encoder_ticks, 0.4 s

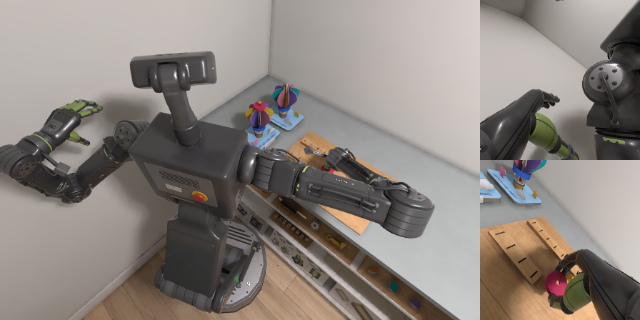R joints 51 105 -81 134 37 -39 67, 326 -409 47, 1 0 -100, 99 -14 1, 42, tips 15 17 124, 24 74 126, 6 74 125, -10 42 57, -22 42 51. L joints 139 138 -10 131 148 -110 8, 9 342 374, 69 14 -71, -73 17 -66, 96, tips 15 12 123, 21 -106 124, 4 -106 125, -13 -107 122, -28 -104 102. Torso joints 440. Base. Camera -345 -292 879, 57 23 -79, 33 -94 -4
2629,3243,1123,3568,2464,1601,2811,42,15,17,124,24,74,126,6,74,125,-10,42,57,-22,42,51,3626,3620,1930,3534,3728,798,2133,96,15,12,123,21,-106,124,4,-106,125,-13,-107,122,-28,-104,102,440,0,0,2048

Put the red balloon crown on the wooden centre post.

2689,3083,1279,3555,2600,1348,2789,27,16,30,122,23,68,125,6,67,123,-10,42,57,-22,42,51,3626,3620,1930,3534,3728,798,2133,96,15,12,123,21,-106,124,4,-106,125,-13,-107,122,-28,-104,102,440,0,0,2048
